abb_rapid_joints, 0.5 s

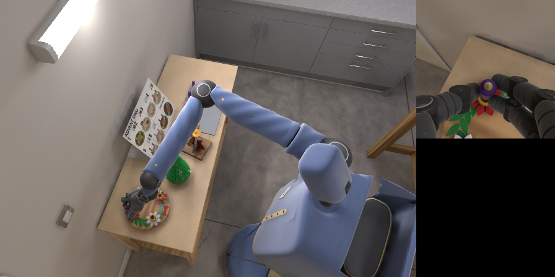R joints 97 1 -112 96 -49 -24 -126, 777 297 153, 44 32 -84, 60 -80 1, 10, tips 0 -17 176, 15 16 178, -15 14 178. Torso joints 818. Base. Camera 244 424 1576, 25 -42 -87, -85 -52 1
MoveAbsJ [96.8,1.4,-112.1,96.2,-49.1,-23.6,-126.0], vmax, fine, tool0;
g_MoveTo 9.9;
Set_thumb [0.0,-17.0,176.1];
Set_index [15.2,16.4,177.7];
Set_middle [-15.2,14.4,177.5];
Set_torso [818.0];
Set_base [0.0,0.0,0.0];

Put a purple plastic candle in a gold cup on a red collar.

MoveAbsJ [96.4,1.5,-112.4,96.1,-48.6,-23.9,-126.4], vmax, fine, tool0;
g_MoveTo 0.0;
Set_thumb [0.0,-10.6,173.8];
Set_index [15.2,9.8,175.2];
Set_middle [-15.2,9.8,175.8];
